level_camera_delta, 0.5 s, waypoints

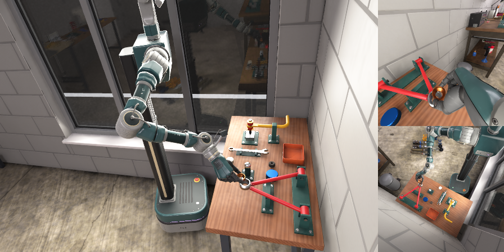R 100 874 798, 64 77 6, 10 0 -100, 20, tips 15 22 124, 15 68 125, 6 45 63, -10 43 56, -22 42 51. Base. Camera 1010, -8 58 81, 99 14 0

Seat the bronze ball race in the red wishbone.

R517525502500500500485t500512498i502489498m500500500r500500500l500500500 B500500500
